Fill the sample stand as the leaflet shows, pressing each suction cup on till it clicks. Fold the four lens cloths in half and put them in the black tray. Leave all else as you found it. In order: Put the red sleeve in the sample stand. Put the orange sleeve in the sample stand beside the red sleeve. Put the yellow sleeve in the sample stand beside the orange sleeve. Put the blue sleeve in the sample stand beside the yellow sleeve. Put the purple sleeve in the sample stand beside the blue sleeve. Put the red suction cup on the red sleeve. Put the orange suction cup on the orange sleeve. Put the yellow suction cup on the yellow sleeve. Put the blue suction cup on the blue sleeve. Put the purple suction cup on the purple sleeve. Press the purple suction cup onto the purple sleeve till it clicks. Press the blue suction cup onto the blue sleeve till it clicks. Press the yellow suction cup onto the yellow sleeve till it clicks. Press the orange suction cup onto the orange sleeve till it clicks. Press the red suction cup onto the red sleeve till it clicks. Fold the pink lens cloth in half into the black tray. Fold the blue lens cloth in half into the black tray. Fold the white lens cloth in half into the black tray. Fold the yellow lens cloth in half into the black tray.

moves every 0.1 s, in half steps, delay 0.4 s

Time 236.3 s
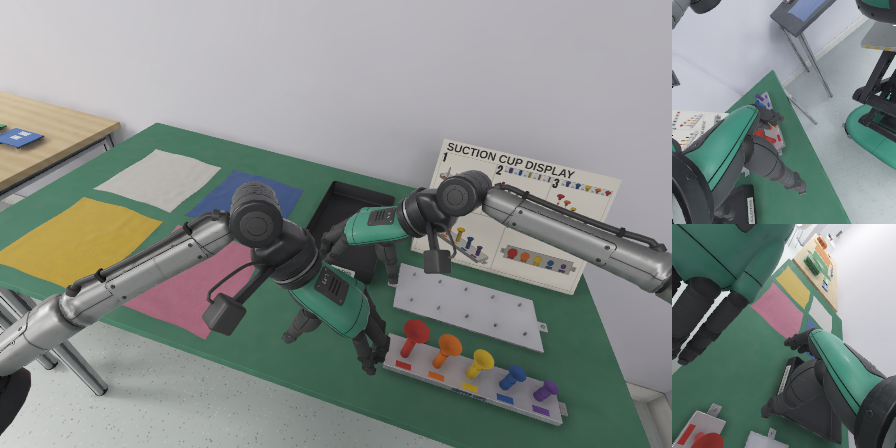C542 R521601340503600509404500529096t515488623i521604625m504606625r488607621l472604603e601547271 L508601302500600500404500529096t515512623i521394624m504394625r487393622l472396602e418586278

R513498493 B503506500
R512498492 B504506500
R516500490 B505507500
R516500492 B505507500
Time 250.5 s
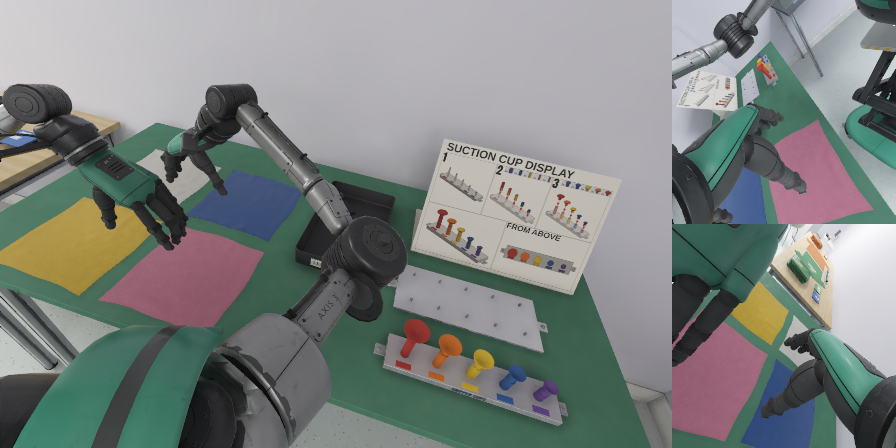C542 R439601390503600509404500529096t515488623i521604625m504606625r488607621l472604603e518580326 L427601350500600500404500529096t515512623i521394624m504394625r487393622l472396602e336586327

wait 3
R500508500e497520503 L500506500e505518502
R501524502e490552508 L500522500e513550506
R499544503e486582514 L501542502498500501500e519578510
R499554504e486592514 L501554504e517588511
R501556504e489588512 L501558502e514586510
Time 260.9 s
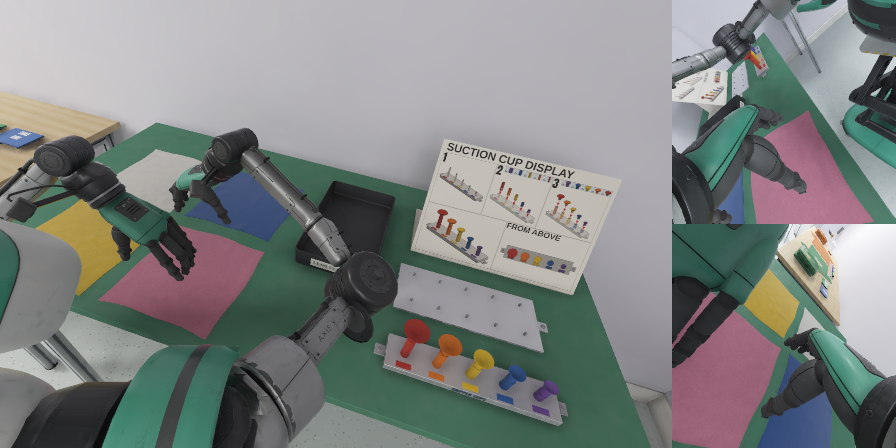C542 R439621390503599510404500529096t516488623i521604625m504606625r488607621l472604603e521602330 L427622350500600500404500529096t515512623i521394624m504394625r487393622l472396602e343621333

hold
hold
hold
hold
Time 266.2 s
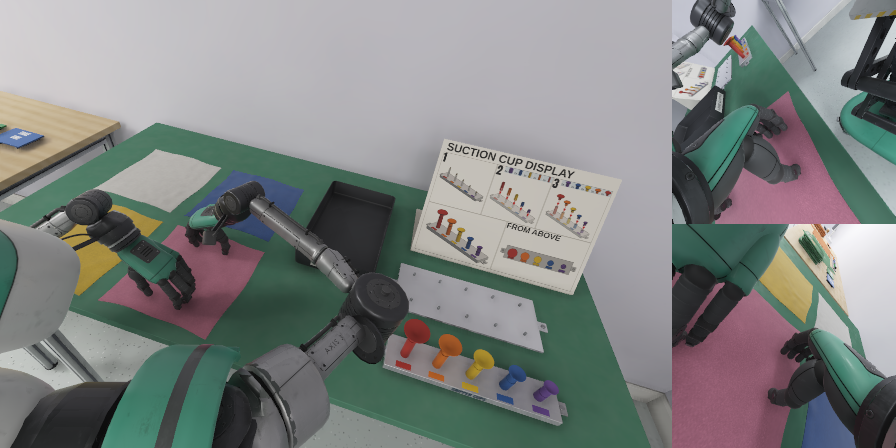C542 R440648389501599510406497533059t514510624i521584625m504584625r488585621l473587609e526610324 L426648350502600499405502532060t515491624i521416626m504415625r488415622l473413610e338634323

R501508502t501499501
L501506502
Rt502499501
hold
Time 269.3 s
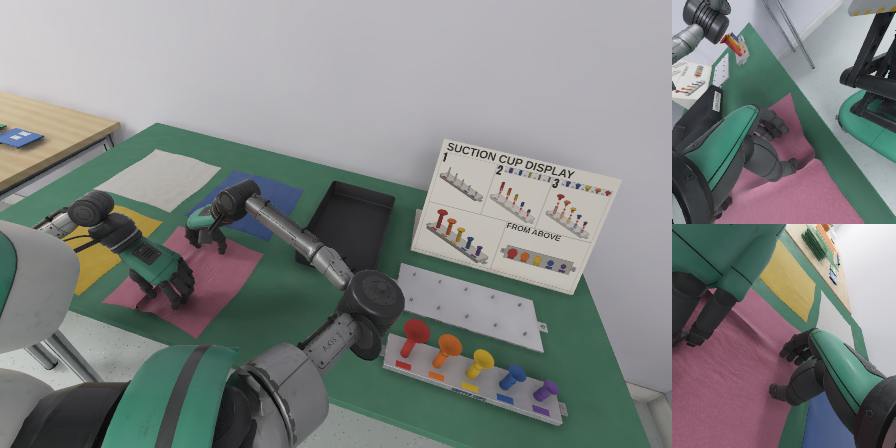C542 R440648390504599510406500533047t515516625i521578625m504578625r488578621l472581609e525609326 L426649350500600500405500533045t515482624i521422625m504422625r488421622l472419610e338633324

R500498500t500501500i500499501m500499501r500499500l500499500 Lt500496500i500502500m500501500r500505500l500505500
R502494499 Lt501489499i500506499m500502499
R506496498501500502500i500499500m500499500 L500504500499500498500t501484498i500508499m500504499
R509498497502500506500 Lt501489498r500502500l500502500
R506502498 Lt500497500m500503500r500503500l500503500
R502502499 L498502501500500500500t499502501m500502500r500504500l500504500
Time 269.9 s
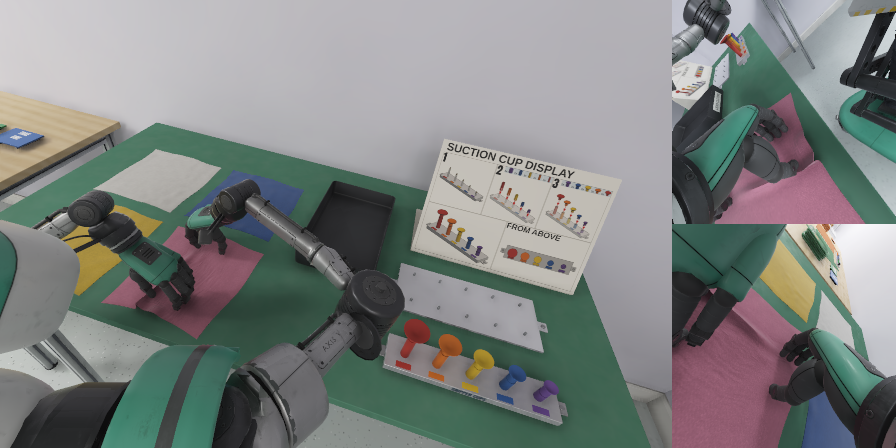C542 R440648390504599510406501533047t515516625i521578625m504578625r488577621l472579609e525609326 L426648350500600500405500533047t515483624i521420625m504422625r488423622l472421610e338633324

Lt499514502i500498501m500497501r500495500l500495500
Li500497501
Lt499514502
Lt500512501i500497500
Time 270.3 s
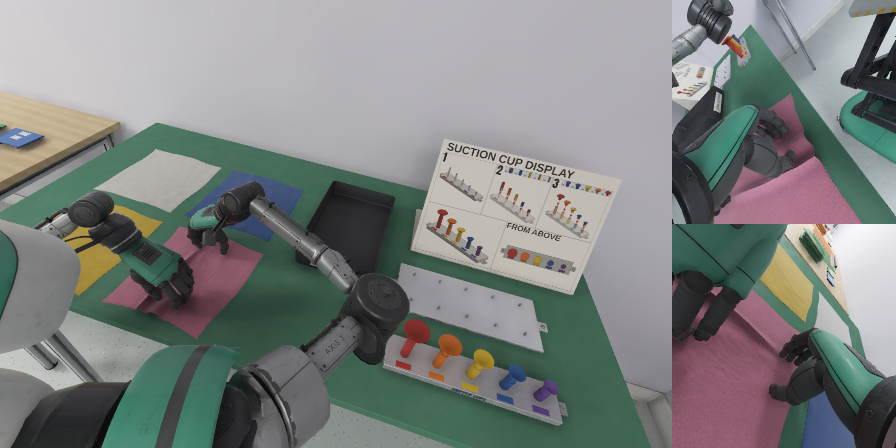C542 R441648389502599510406498533046t515516625i521577626m504577625r488577621l472580609e527610324 L426649350501600500406501533029t516470622i521425625m504426624r488427622l472425610e338634323

L500500500t500510501
Lt500510500
Lt500508500i500501500
hold
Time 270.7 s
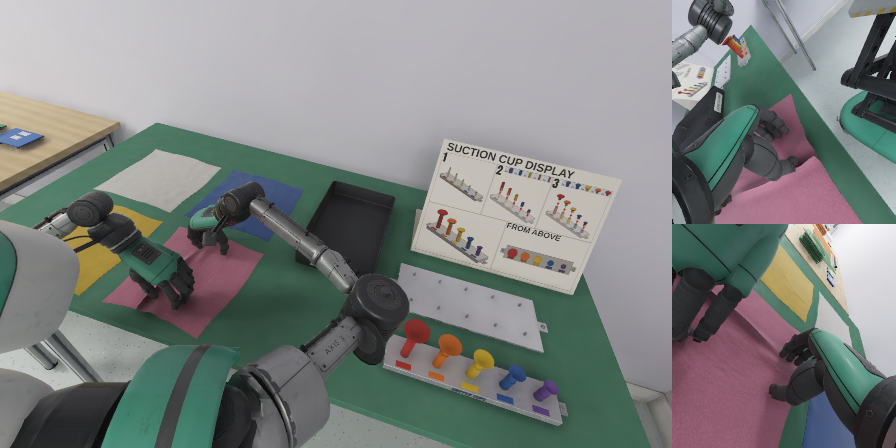C542 R441648389502599510406498533046t515516625i521577625m504577625r488577621l472580609e526610324 L426649350502600500406502533040t515479624i521424626m504423625r488422622l472421610e338634323

Lt500503500
hold
Lt500501500
R500502500 L500502500t500500501
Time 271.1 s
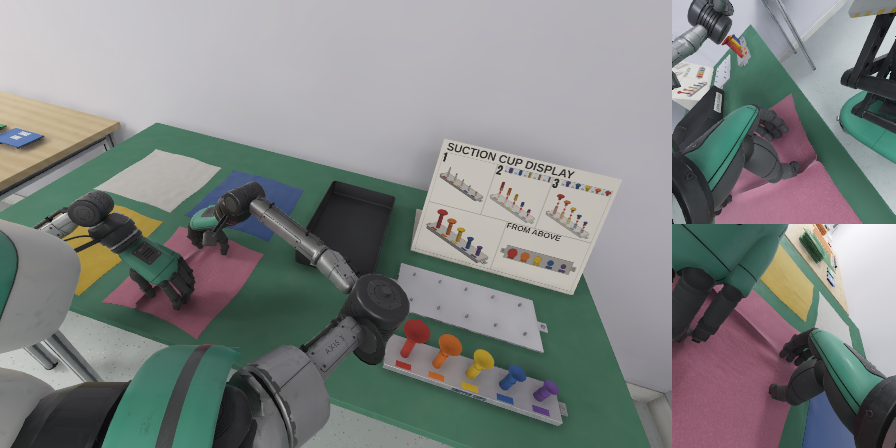C542 R441648389502599510406498533046t515516625i521577625m504577625r488577621l472580609e526610324 L426648350501600500406501533050t515487624i521422625m504423625r488422622l472420610e338634324

R500506500 L500506500t500499501
R500510500 L500508500
R501512502 Lt500498500
R501512502
Lt500497500
Rt501500500 Lt501496500
hold
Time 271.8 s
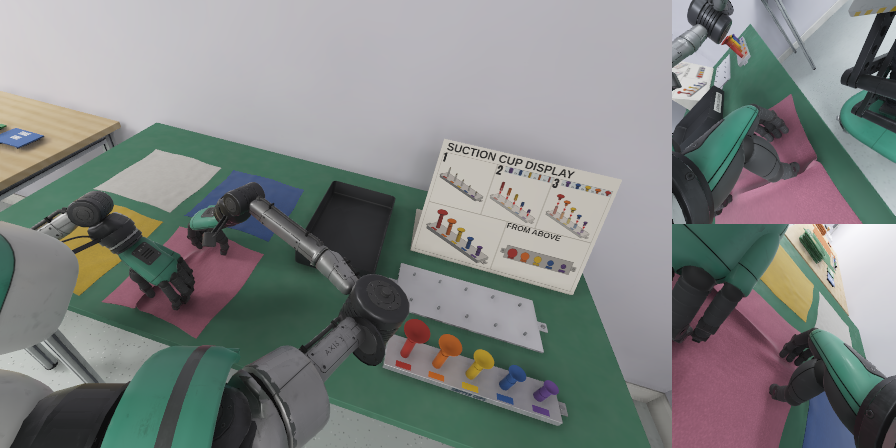C542 R441648389502599511406498533046t514516624i521577625m504577625r488577621l472580609e526610324 L426648350501600500405501533050t514487625i521423626m504423625r488422622l472420610e338634323

R501510502 Lt501495500
Lt501495499
Lt501494499m499500500
Li500501500
Rt501501500 Lt501493500
hold
Lm500499500r500499500l500499500
Rt502501501 L503506501501500502500
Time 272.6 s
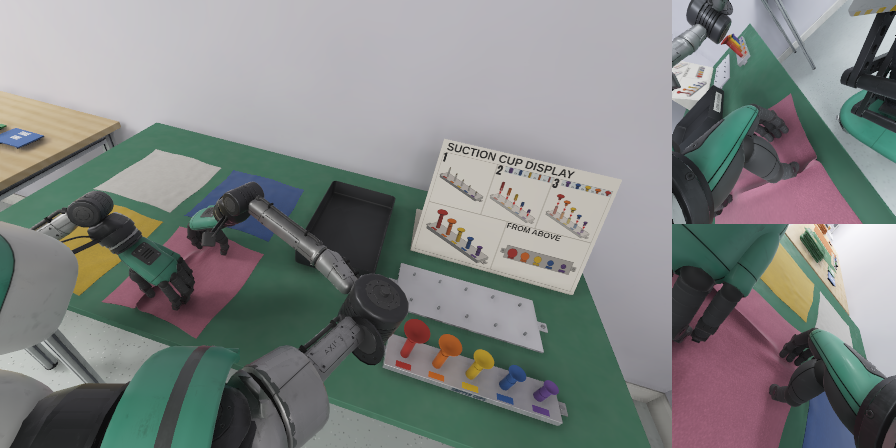C542 R441648389502599511406499533047t515516624i521577625m504577625r488577621l472580609e526610324 L426649350501600500405501533049t515486624i521422626m504422625r488422622l472420610e338634324

L503506501503500508500t501495500i499499500m500498500r500498500l500498500
L504506501t501497500i499497500m500496500r500497500l500497499
Rt502501500 L504506501t500501500i499499500m501498500r500499500l500500499
L506506500t500508500i499493500m501493500r500496500l500496500
Rt502501500 L506506500t500503500i500497500m500498500r500501500l500501500
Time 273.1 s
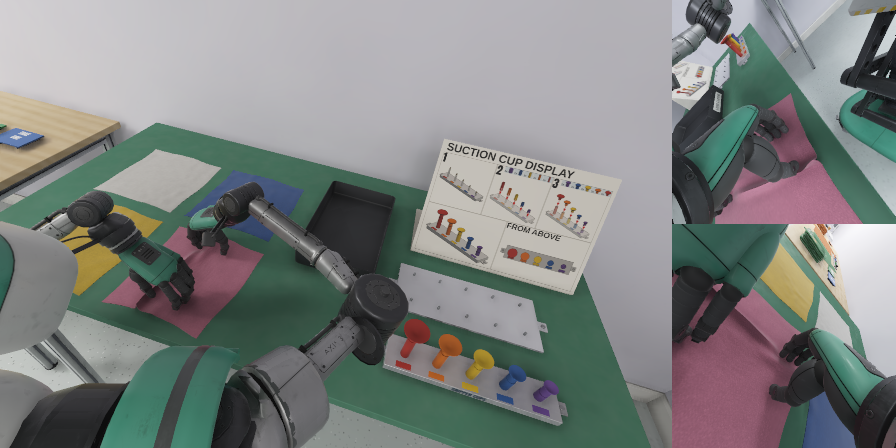C542 R441648389502599511406499533047t515516624i521577625m504577625r488577621l472580609e526610324 L426649350500600501405500533046t515483625i521422625m504422625r488421622l472419610e338633324

L508506499t500507500i500490500m500492500r500496500l500496500
Rt502502500 L510508499t500502500i500492500m500496501r500500499l500499500
L510506499t500507500i500484500m500490501r500494500l500494500
L508506497t500507500i500481500m500488501r500493500l501494499
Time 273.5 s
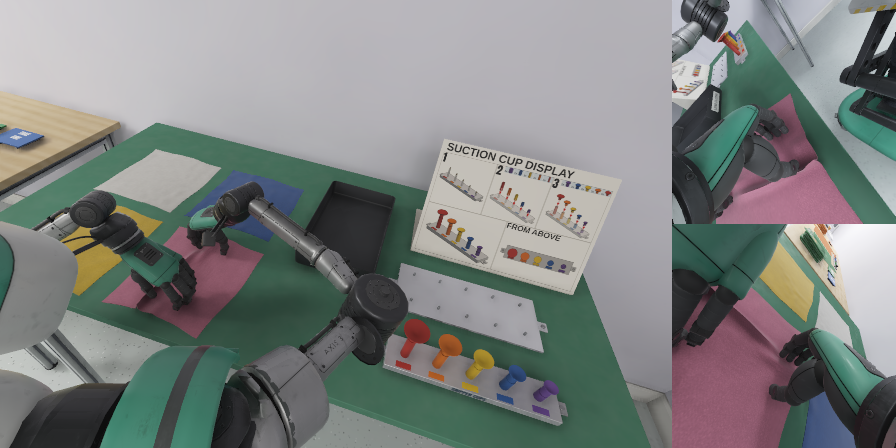C542 R441648389502599511406499533047t515516624i521577625m504577625r488577621l472580609e526610324 L427648350498600501406498533050t515486625i521423625m504419625r488418622l472416609e339633325

Lt500507500i500481499m500487500
Lt500507500i500485498m500489500
Rt501502500 L502506499497500499500t500507499i500497499l499498499
L502506499496500495500i500507501
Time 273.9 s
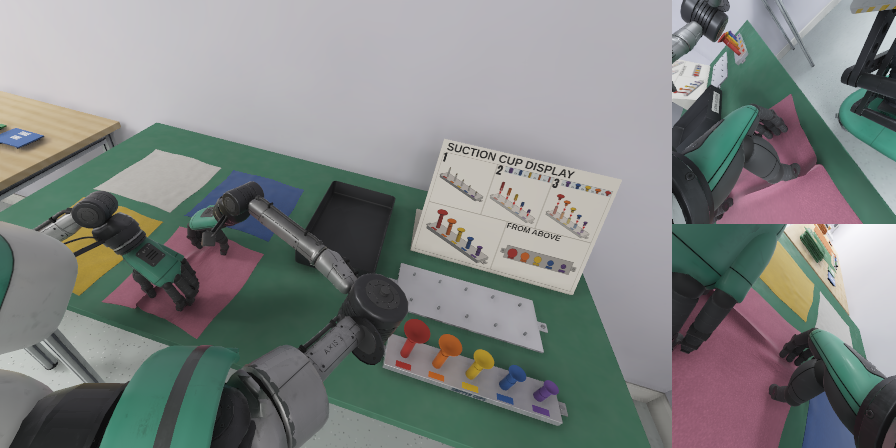C542 R441648389502599511406499533047t515516624i521577625m504577625r488577621l472580609e526610324 L428648349499600502405498533058t515490625i521417625m504415625r487414622l472411609e340633325

L500506500498500494500t501506500i500509502l499497499
L498506501499500496500t501505500
Lt502502500i500502500m500496500r500501500l499497499
Lt502494500i500503500m500502500r500502500l500499500
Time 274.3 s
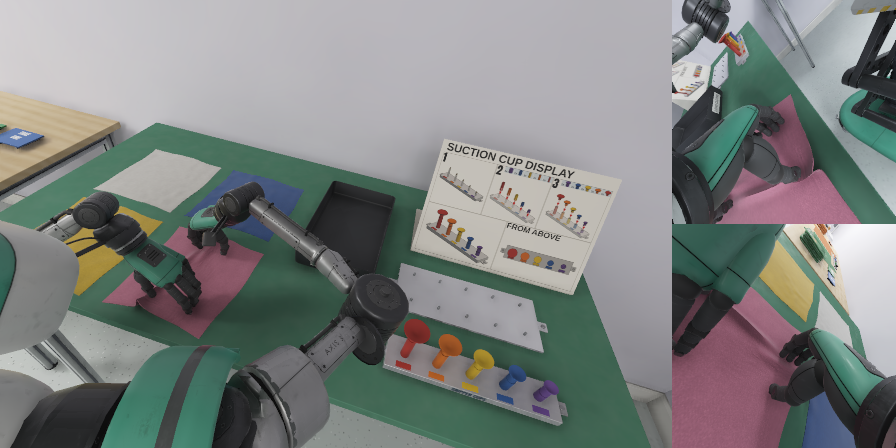C542 R441648389502599511406499533046t515516624i521577625m504577625r488577621l472580609e526610324 L428649349500600501405499533074t514494624i521402624m504407625r487410622l473412609e340633325

Lt501501500i500501500m500501500r501500500l500498499
Lt501501500m500505500r500499500
Lm500505500
Lm500505500
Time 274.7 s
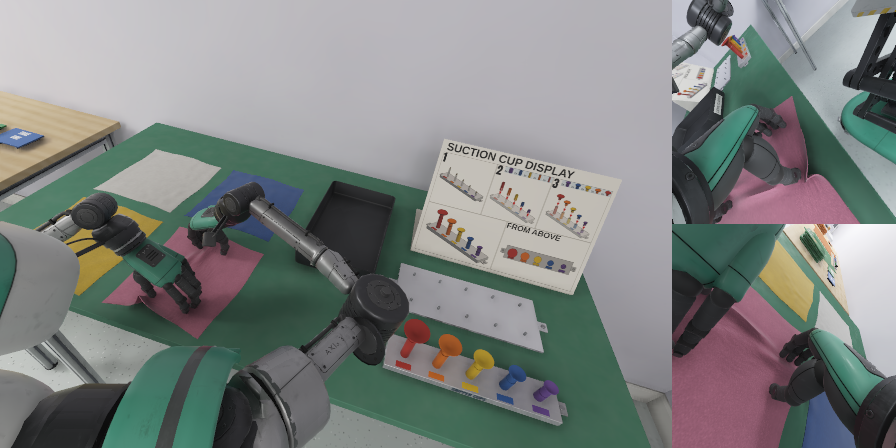C542 R441648389502599511406498533046t515517624i521577625m504577625r488577621l472580609e526610324 L428649349502600500405501533074t514495624i521410625m504402625r487410622l473411609e339634324

Lt501495500i500502500m500501500r500503500l500502501
Lt502488500i500505500m500501500r500504500l500503501
Lt502488500i500506500m500502500
L501500502500500500500t502490500i500504500r500502500
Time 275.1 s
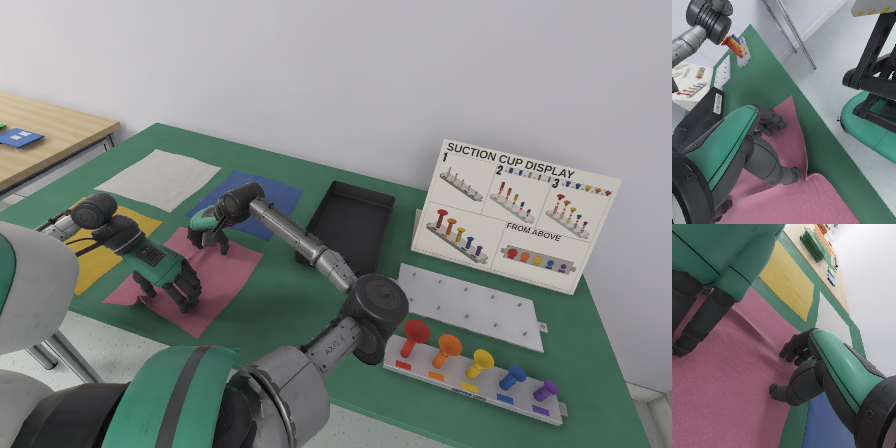C542 R441648389502599511406499533046t515516624i521577625m504577625r488577621l472580609e526610324 L428649349501600501405501533070t514494624i521411625m504407625r488410622l473409608e339634324

Rt502502501 Lt502493500i500501500
L503500501499500503500t501502500i500498500m500501500r500498500l500499500
L500492500501500508500t500510500i500496500m500501500r500497500
Rt501502500 L498486501503502514500t500505500i501500500m500506500r500501500l500501500
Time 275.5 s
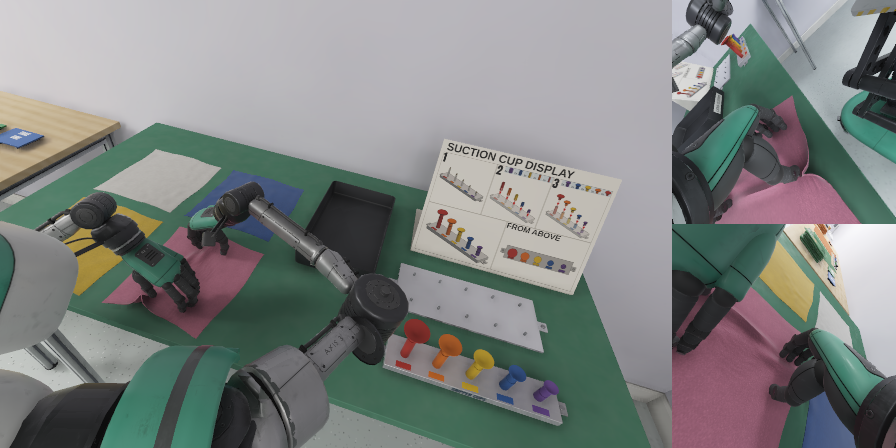C542 R441648389502599511406499533047t515516624i521577625m504577625r488577621l472580609e526610324 L428649349501600501405501532064t514491624i521415625m504409625r488414622l473412609e339634324

L492484503504502518500i500502500l499500500
L486486507504500518500
L484494508505500513500l500501500
L487502505503500509500l500501500
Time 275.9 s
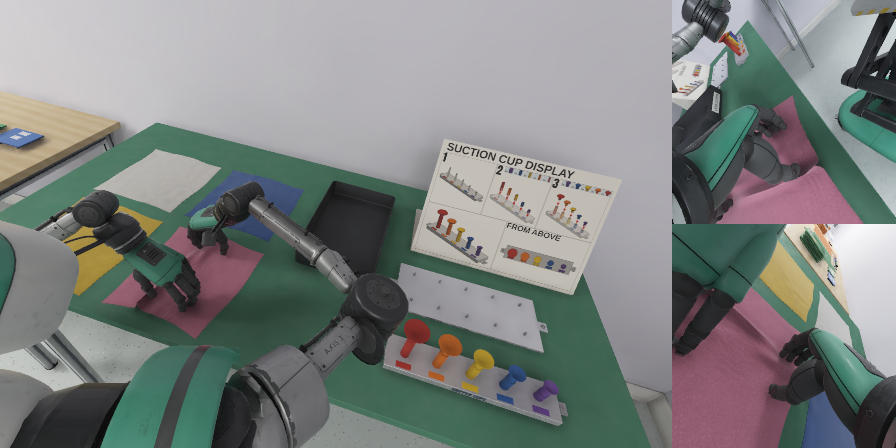C542 R441648389502599511406499533046t515516625i521577625m504577625r488577621l472580609e526610324 L428648349497600501406497533064t515491624i521413625m504411625r488412622l473411609e340633325

L492506503502500506500l500501500
L496506501l500501500
L498506501
hold
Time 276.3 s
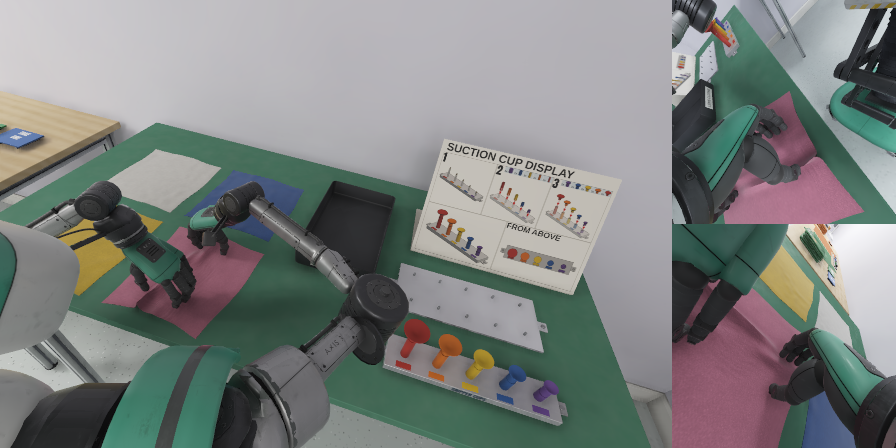C542 R441648389502599511406499533046t515516625i521577625m504577625r488577621l472580609e526610324 L425646350486599504407486533060t515491624i521416625m504416625r488415622l472412609e341629328

hold
Rt501502499 L501500502
hold
hold
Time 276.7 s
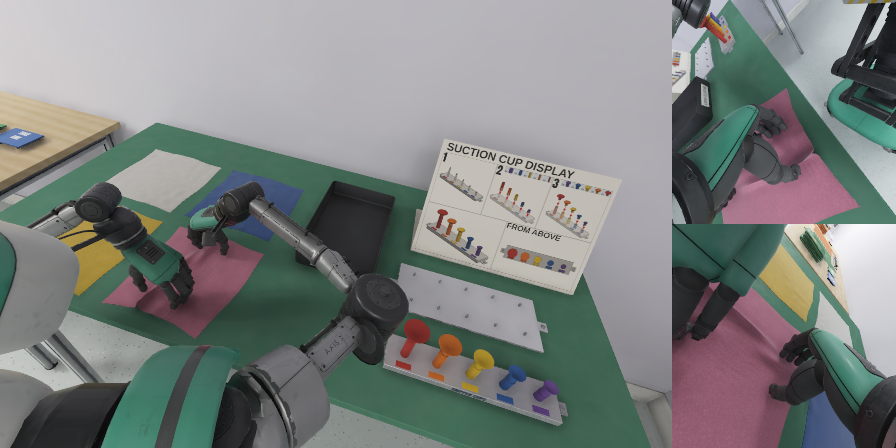C542 R441648389502599511406499533046t515516625i521577625m504577625r488577621l472580609e526610324 L424647350485599505407484533060t515491624i521416625m504416625r488415622l472413609e341629328

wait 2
L500502500
Rt500502501 L500504500
hold
L499504503
L499506503
Rt501502500 L501506502
L504506501
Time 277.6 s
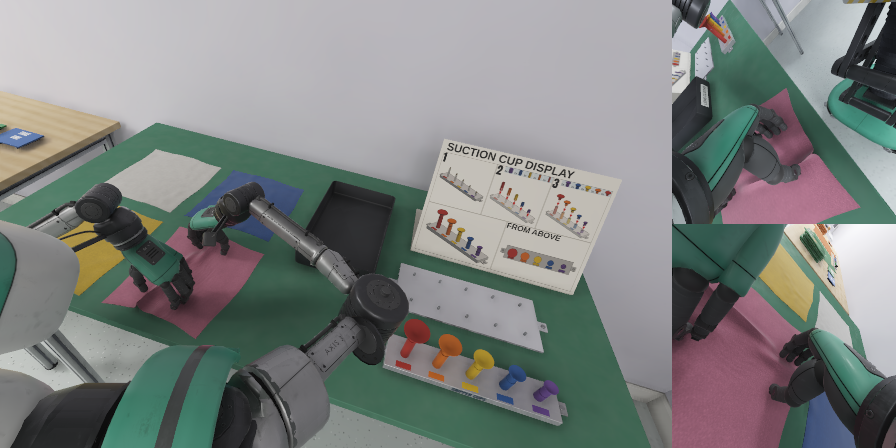C542 R441648389502599511406498533046t515516624i521577625m504577625r488577621l472580609e526610324 L424647350485599505407484533060t515491624i521416625m504416625r488415622l472413609e341629328

L510506499
L512504498
L514504497i500496500
L514506497m499498501
Rt501503500 L514506497i501493500
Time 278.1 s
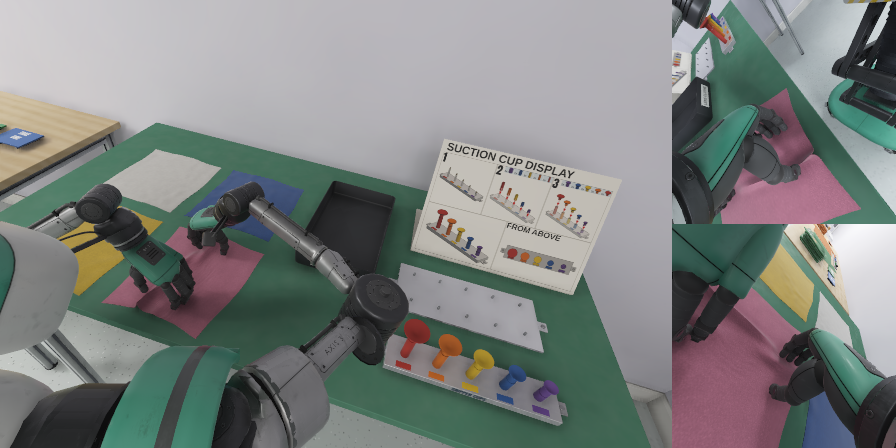C542 R441648389502599511406499533046t515516624i521577625m504577625r488577621l472580609e526610324 L424647350485599505407485533059t515491624i521417625m504416625r488415622l472413609e341629328

L514506497i501492500
L514506497i501491500m500495501
Li500491500
Li500490500m500494501
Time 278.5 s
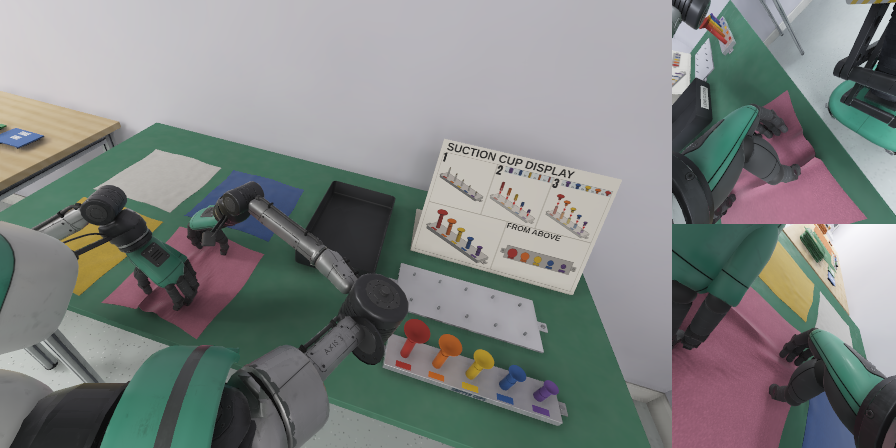C542 R441648389502599510406499533046t515516624i521577625m504577625r488577621l472580609e526610324 L427647350485599505407484533056t515491624i521420625m504418625r488415622l472413609e343629329

L503504501i500490500m500493501
Li500490500
Li500491500m500494501
hold
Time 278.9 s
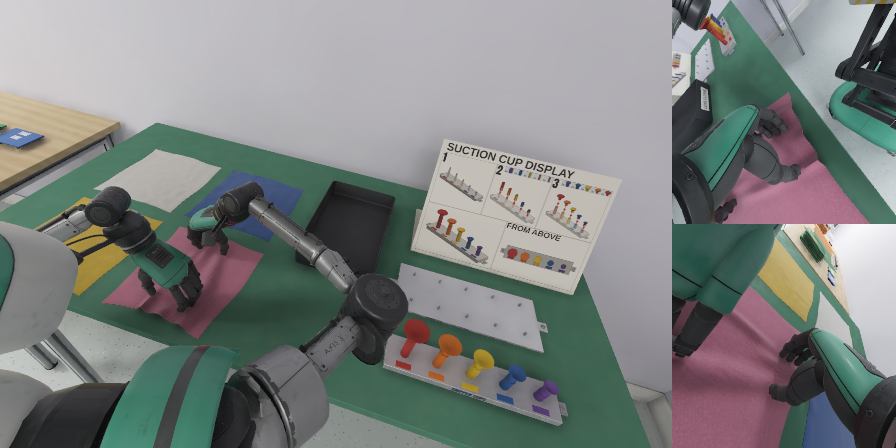C542 R441648389502599510406499533046t515516624i521577625m504577625r488577621l472580609e526610324 L428647349485599505407484533057t515491624i521419625m504419625r488415622l472413609e344629329

Lm500494500
hold
L502506499500500500500
Rt501503500 L500508500498500494500i500494500
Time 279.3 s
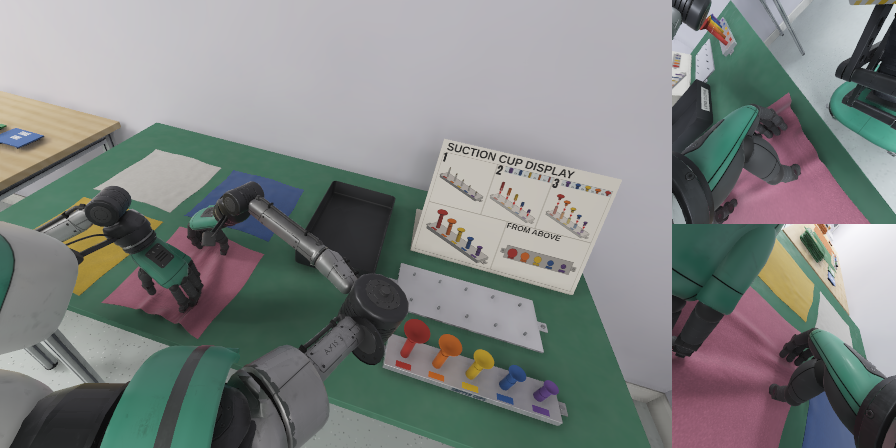C542 R441648389502599511406499533046t515516624i521577625m504577625r488577621l472580609e526610324 L429647349485599505407484533060t515491624i521415625m504416625r488415622l472413609e344629329

L498510501496500489500m500498501
L499508503493500487500i500495500
L499508503493500487500m500499501
L498508501495500487500i500498500
L496506501496500489500i500504500
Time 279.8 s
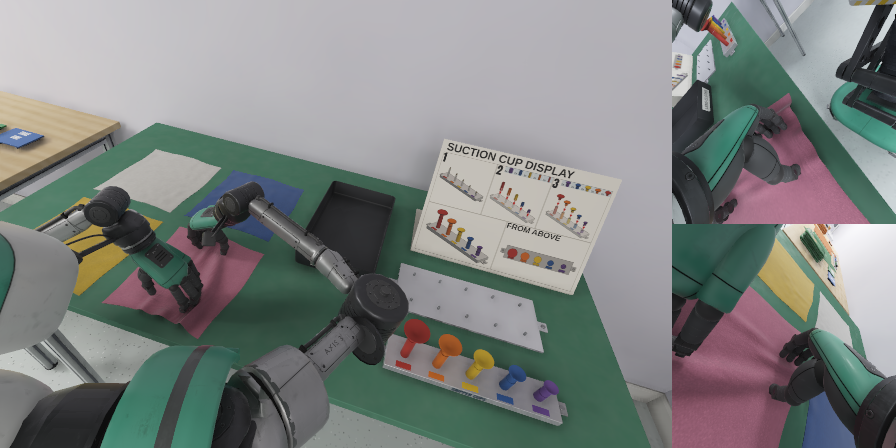C542 R441648389502599510406499533046t515516624i521577625m504577625r488577621l472580609e526610324 L429647349487599505407486533062t515491624i521414625m504413625r488415622l472413609e344630329

L498504501497500492500i500505500m500498500
L499504503t500496500i499500500m500501500r500503500l500502500
Lt500490500i500501500m500503499l500503500
Lt500488499i500502500m500504499r500503500
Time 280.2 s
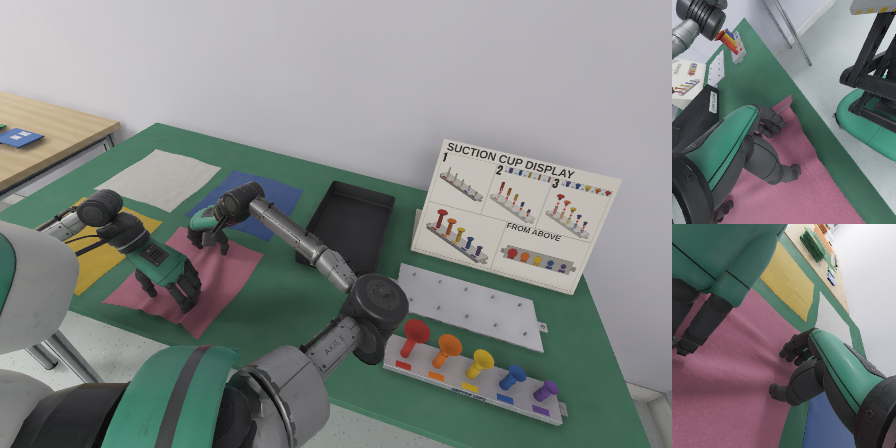C542 R441648389502599510406499533046t515517624i521577625m504577625r488577621l472580609e526610324 L428648349497600501406497533063t515491624i521410626m504415626r488415622l472413609e341633326

Lt500493500m500504500r500502500l500502500
L500502500t500497500i500502500m500503500r500503500l500503500
Lm500503500r500504500l500503500
Lt500501500l500503500
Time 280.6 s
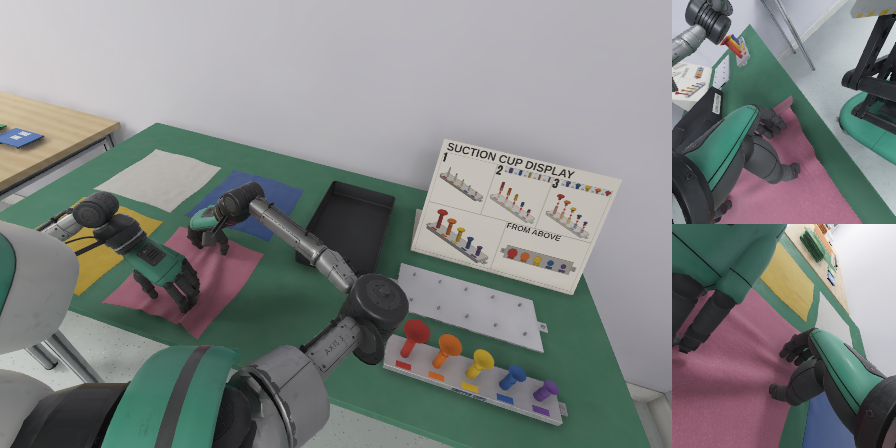C542 R441648389502599510406499533046t515517624i521577625m504577625r488577621l472580609e526610324 L428648349501600499406501533058t515487624i521413626m504415625r488417622l472416609e340634324

R500510500500500500500 L501506502r500502500
hold
L499508503t500501500r500501500
R499510503498500501500
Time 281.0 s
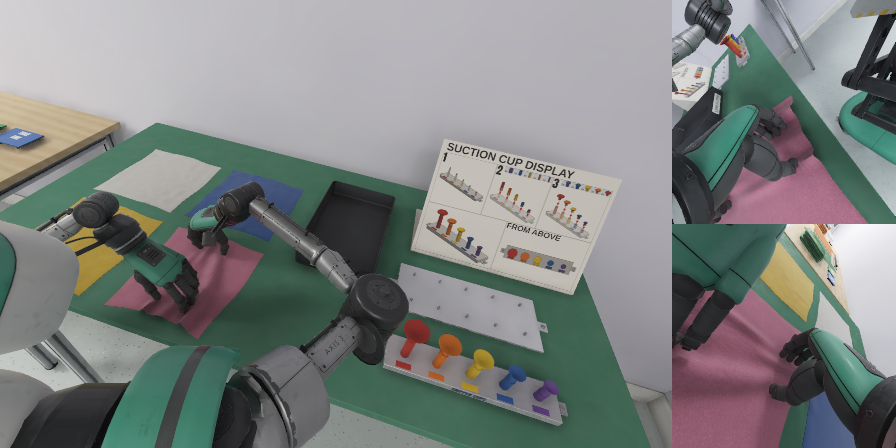C542 R441648389502599510406499533046t515517624i521577625m504577625r488577621l472580609e526610324 L428649349500600500406500533049t515481624i521415625m504419625r488420622l472419609e340634324

hold
Rt501502500
hold
Lt500501501
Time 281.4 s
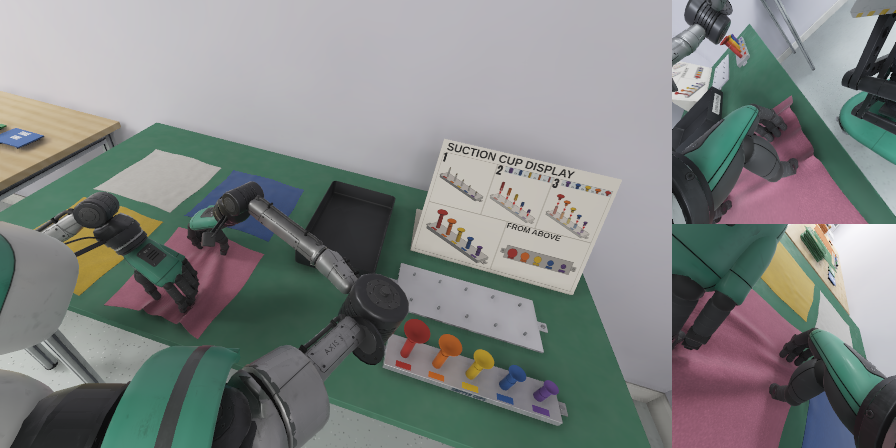C542 R441648389503599511406499533046t515517624i521577625m504577625r488577621l472580609e526610324 L428649349501600500406501533049t515482624i521415625m504420625r488423622l472421609e340634324

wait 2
Ri500499500r500497500l500497500 Lt500495499i500505500m500502500r500501500l500501500
Rt501509499i500496500m500498500r500494500l500494500 Lt501482496i500512499m500506499
Rt501515497i500492499m500496499 Lt503468491i500519498m500510499
Rt501518497i500491499m500495499 Lt503468489i500522497m500510498r500502500l500502500
Rt502521495i500486498m500494499r500497500l500497500 L496508501t502479491i500523496m500510498r500505500l500505500
R504510499t501516495i500485497m500494499r500497500l500497500 Lt497526508i500504501m500498502r500503500l500503500
R504512499t501516494i499482496m500492498r500496500l500496500 Lt497525511i500495502r500503500l500503500
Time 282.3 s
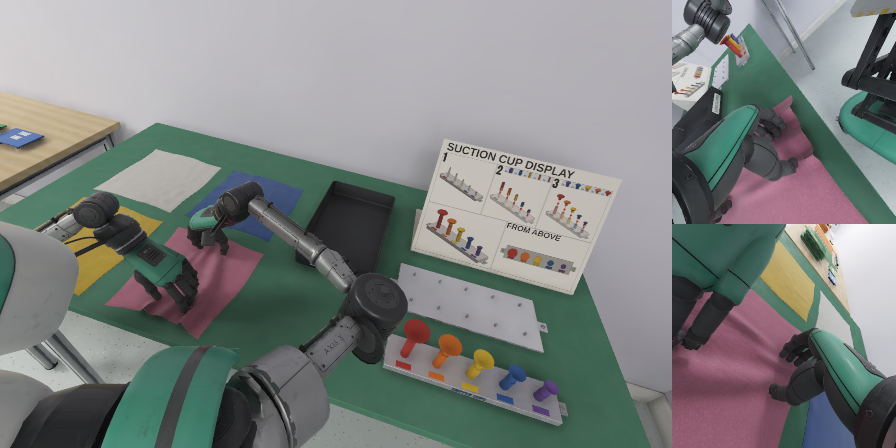C542 R441648389503599510406499533045t515517624i521577625m504577625r488575622l472576609e526610325 L428649349500600500406500533043t515477623i521415625m504423625r488423622l472421609e340634324

Rt501508498m500494499r500495500l500495500 L499508503t498524508i500498502m500497502r500503500l500503500
R501498502500500500500t500503500i500491499m500495500r500495500l500495500 L503502501500500500500
Rt500502501i500493499m500496500r500495500l500495500 Lt500510501i500498501
Rt500504499i500492498m500496500r500496500l501495500 Lt500510501i500497501m500499501
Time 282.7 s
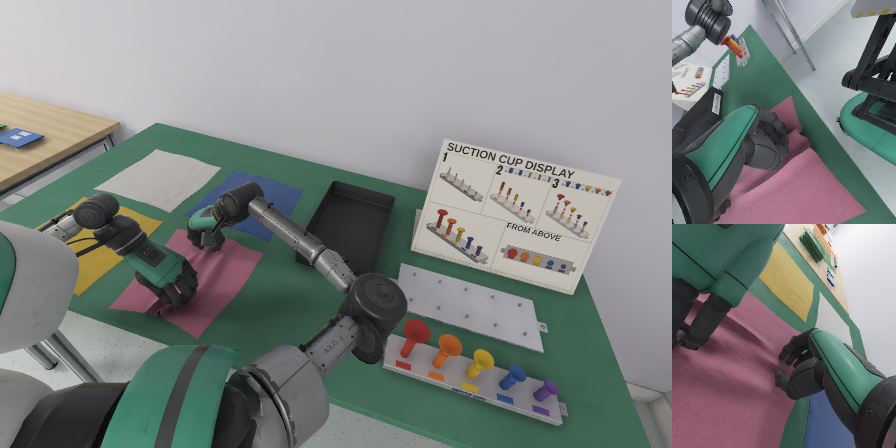C542 R440649389502599510406498533014t517541619i521569625m504570624r488570621l472572609e526610325 L428649349501600499406501533004t517452617i521433624m504433623r488427622l472425609e340634324

Rt500506499i500492498m500496500r500496500l501496500 Lt499509501
Rt500506498i500491497m500497500r500496500l500496500 Lt499508501i500497501
Rt500501500i500493498m500499500 Li500497501
Rt499497502i500495499m500500501r500497500l500497500 L500504500i500497501
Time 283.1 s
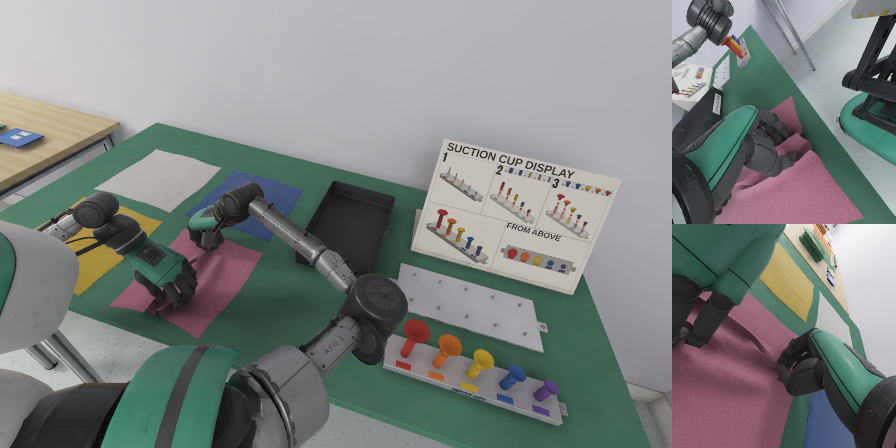C542 R440649389502599510406498533000t517547618i521560624m504562623r488564621l472566609e526610324 L429649349501600499406501533025t516471624i521432625m504431625r488430622l472428609e340634324

Rt499491503i500498500m500501501 Li500496501
Rt499490504i500500501r500498500
Rt499493503m500501501l500499500 Lt500502501
Rt499488502i500507501m500506501r500509500l500508500 L500504500
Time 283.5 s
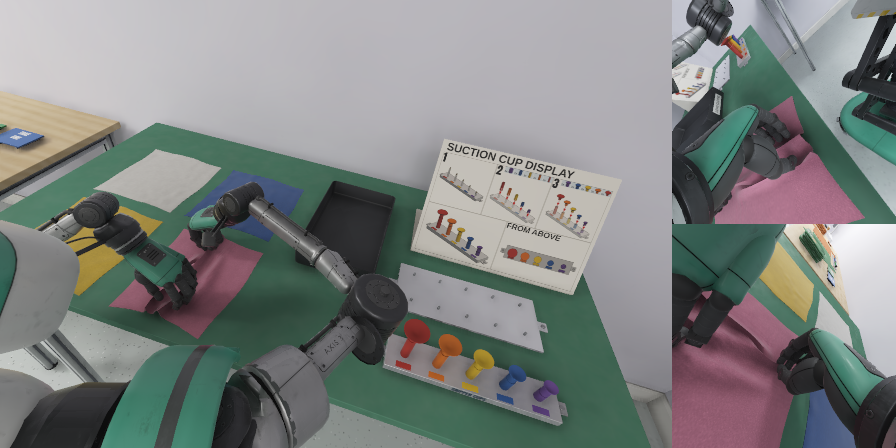C542 R440649389502599510406498533000t517547619i521560624m504559623r488559622l472561609e526610324 L429648349501600499406501533030t515477624i521432626m504431625r488430622l472428609e340634324

Rt500487501i500513501m500509501l500509500 Lt500501501i501495500
Rt500488501i500514501r500510500l500509500 Lt500501500
R500502500t500491501i500511500r500506500l500507500
Rt500493501 Lt500500499i500501500
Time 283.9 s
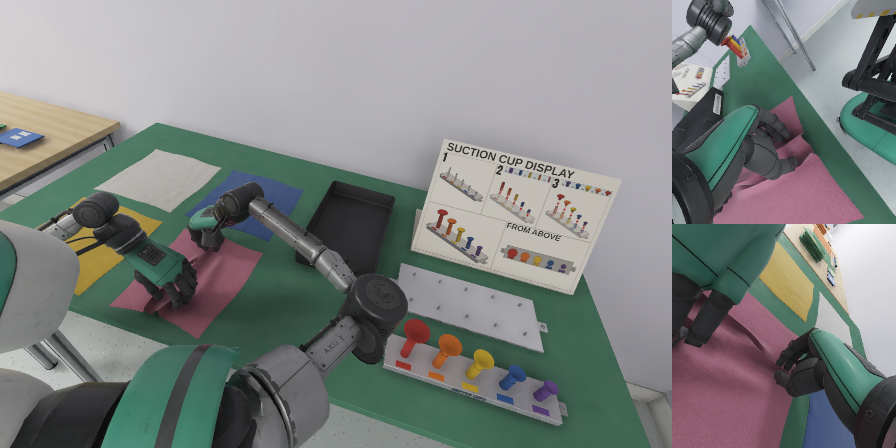C542 R440649389502599510406498533007t515537623i521558625m504560624r488557622l472559609e526610325 L429648349501600499406501533032t515478625i521432626m504431626r488430622l472428609e340634324

Ri500502500
Ri500499500 Lt500499500i499502499m500500499
Rt501495500i500497500 Lm500501499r500502500l500502500
Rt501495500i500496500 Lt501493499i500504499m500502499r500506500l500506500
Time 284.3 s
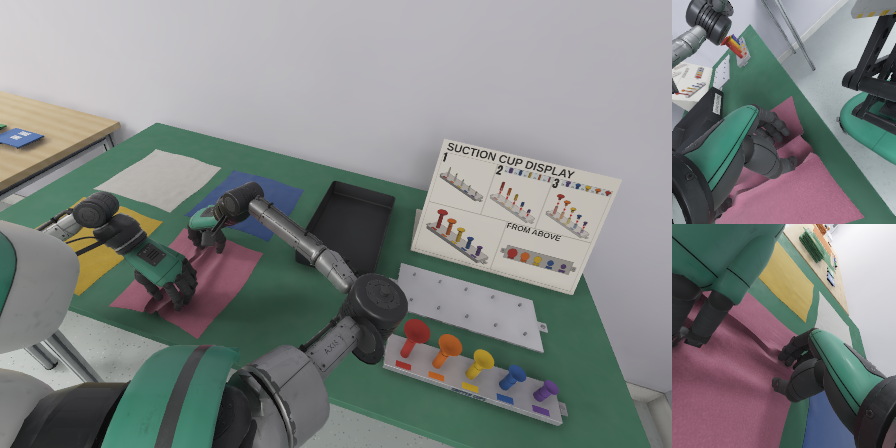C542 R440648389502599510406498533029t515526624i521572625m504569625r488568622l472569609e526610325 L428648349501600500406501533034t515478625i522428626m504430626r488430622l472428609e340634324

Lt501488497i500506499m500503499
Ri500498500 Lt502484496i500508499m500504499
Lt501487497
Lt500496500i500504500r500501500l500501500
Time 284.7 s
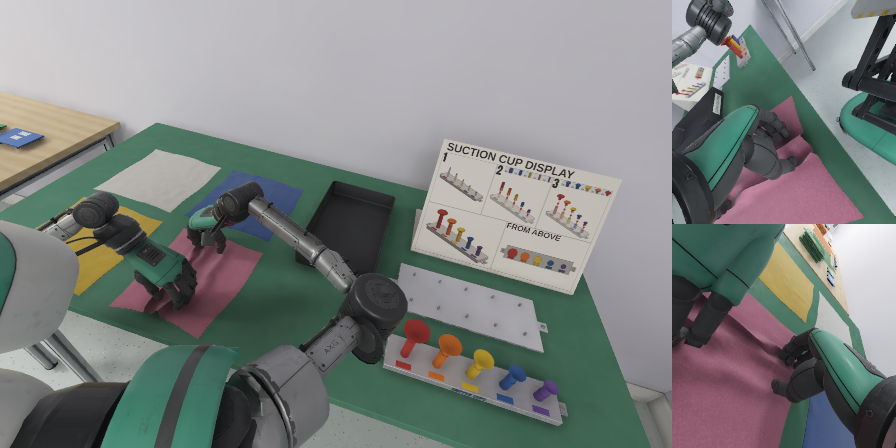C542 R440648389502599510406498533032t515524624i521572625m504569625r488570622l472572609e526610325 L428648349501600500406501533032t515478624i521430625m504431625r488432622l472429609e340634324

Rt501497501 Lt499512503i500495501m500496501r500494500l500494500
Li500493501
R500504500498500494500 L498504501i500493501m500496501
R500506500497502491500 L500506500t500505501i500494501
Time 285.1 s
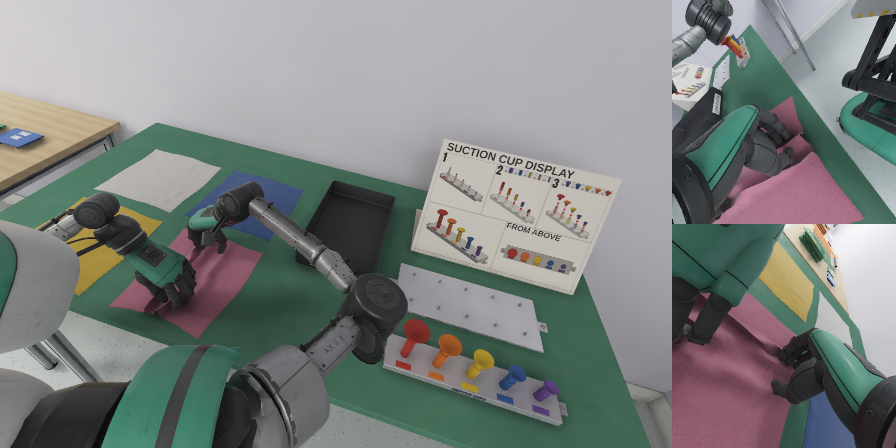C542 R440648389502599510406498533031t515523624i521570625m504569625r488570622l472572609e526610325 L429649349501600499406501533012t516463621i521435624m504435624r488436622l472434609e340634324

R506508498t500498501 Lt500505501i500494501
R512508498499500496500t500501500 Lt500506502m500499501
R518508496t499503500 Lt500507502i500493502
R518508496i500497500 Lt500508502
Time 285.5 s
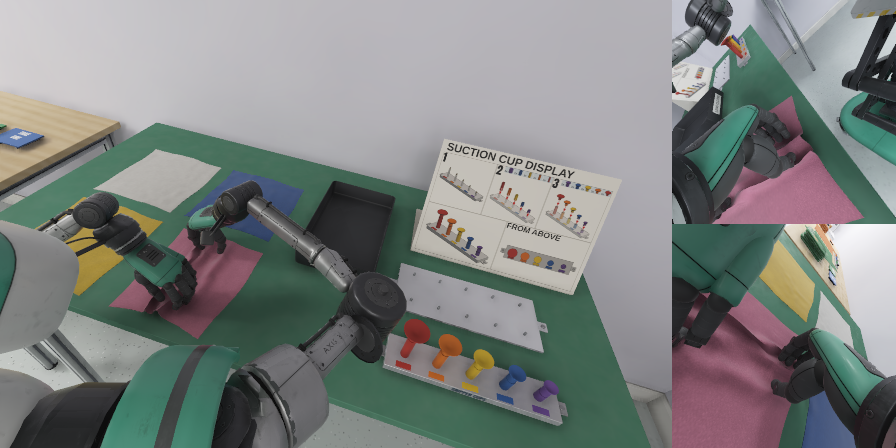C542 R440648389504599510406501533032t515522624i521570625m504569625r488570622l472572609e526610325 L428649349501600499406501533025t515472623i521433625m504431625r488430622l472428609e340634324

R514510497499500503500i500493500 L501508502t500508501i501495501
R510510499499500504500t500504500i500494500m500497500r500497500l500497500 Lt500501501i501501500m500503500r500503500l500503500
R510510499501500502500t500506500i500492499m500495500r500495500l500495500 L501508502t500497500i500506500m500505500r500505500l500505500
R509508497t500506500i500490499m500495500r500495500l500495500 Lm500505500r500505500l500505500
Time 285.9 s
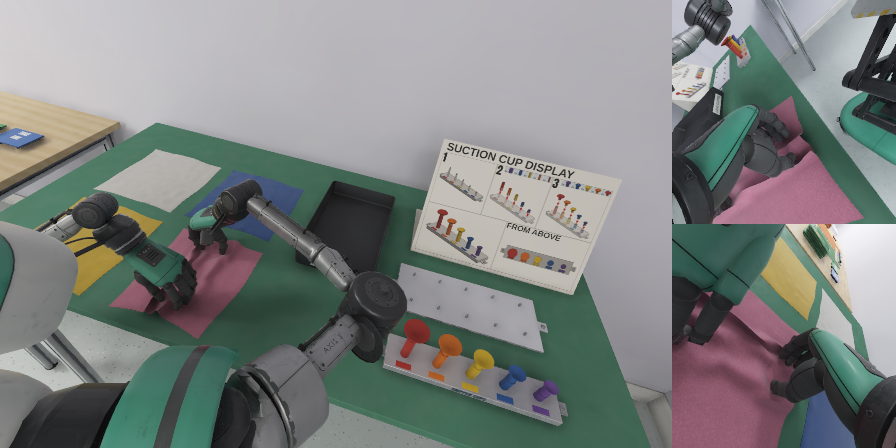C542 R442648389505599510406502534034t515523625i521575626m504569625r488570622l472572609e526609325 L428649349501600500406501533026t515472624i521431626m504431625r488430622l472428609e340634324

R509508497t500506500i500491499m500494500r500495500l500495500 L500506500t500495500i500507500m500505500r500505500l501506500
R508508499t500505500i500494500m500494500r500495500l500495500 Li500502499m500505500r500505500l501506500
R508510499t500505500i500494500m500494500r500495500l500495500 Lt500495500m500505500r500505500l500506500
R508510499t500506500i500493500m500494500r500495500l500495500 Lt500495500m500505500r500505500l500505500
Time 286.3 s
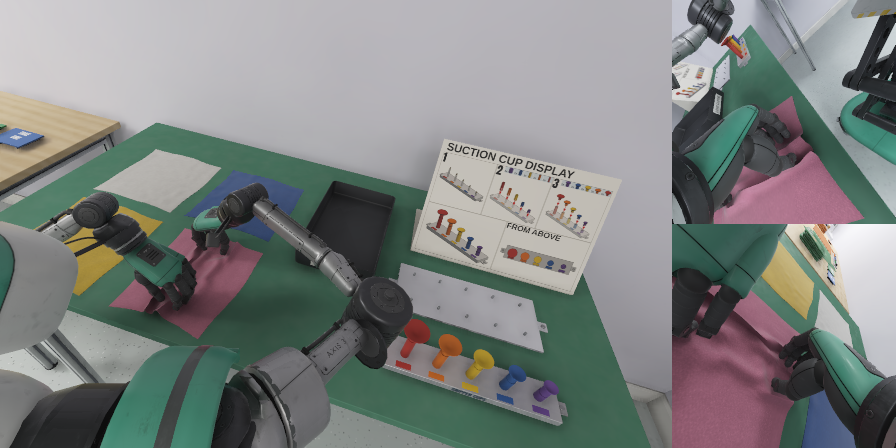C542 R443648388503599510406499534026t515528625i521572626m504566626r488566622l472568609e528610323 L429648349501600500406501533024t515473625i521432626m504434625r488434622l472432609e340634324

R510510499t500506499i500491499m500494499r500495500l501495500 Lt500495500m500505500r500505500l500506500
R514510497t500506500i500490499m500493499r500495500l501495500 Lt500495500m500506500r500505500l500506500
R514510497t500505500i500490499m500493499r500495500l500495500 Lt500494499m500506499r500505500l500506500
R512510498t500504500i500490499m500494500r500495500l500495500 L503508501t500497499m500506499r500505500l500506500
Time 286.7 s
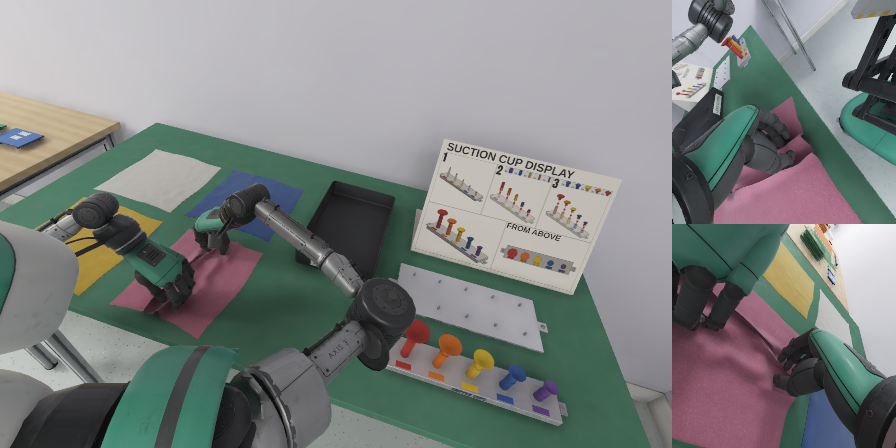C542 R444648388503599511406499534015t515534625i521567626m504560626r488560622l472562609e529610322 L428648349501600499406501533015t515467625i521435625m504440626r488440622l472439609e340634324

Rt500506500i500487498m500495500r500495500l500495500 Lt500498499m500506500r500505500l500505500
Ri500485498m500495500r500495500l500495500 L503506501m500505500r500505500
Rt500505499i500485497r500496500l500496500 Lt501491498i500503500m500501499r500498500l500498500
R508510497i499488497 Lt503475491i500511497m501505497l500495500
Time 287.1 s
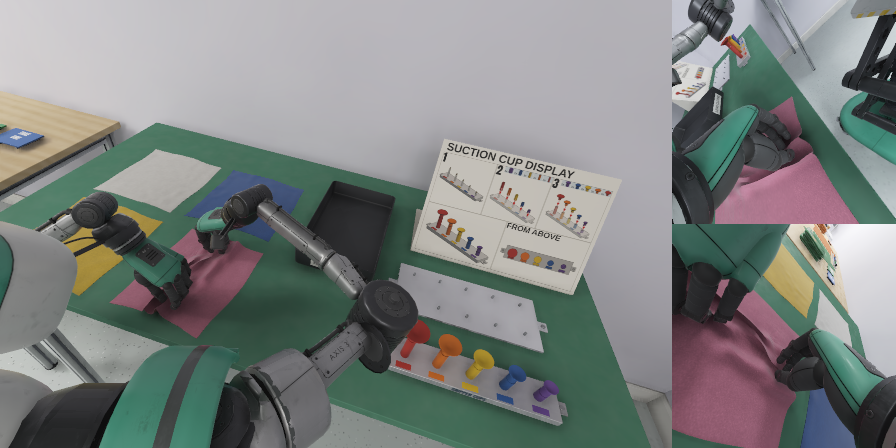C542 R445648388502599511406499534003t515541625i521565628m504552626r488554622l472555609e529609321 L428648349501600500406501533009t515465625i521435625m504447625r488446622l472447610e340634324

Rt501518493i498481494m500493496 Lt505461481i499519493m501509494r500497500
Rt503533485i497475490m501489494 Lt506461478i499518492m501511494l500499500
Rt505541476i497470486m502486492 Lt505464479i499514494r500501500
hold
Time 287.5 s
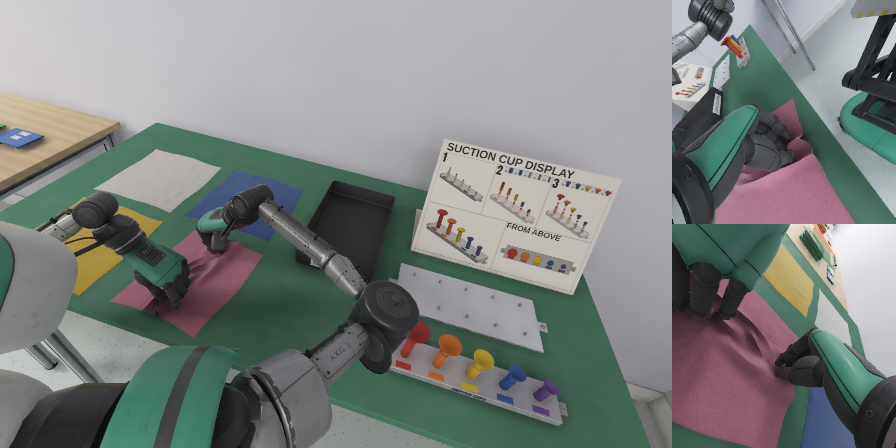C542 R446648388502599511406498534000t515544625i522558628m504550627r488548622l472550609e530609321 L428648349501600500406501533006t515464625i521437625m504451625r488449622l472449610e340634324

Li500515494
hold
Rm502490494
Lm500513494
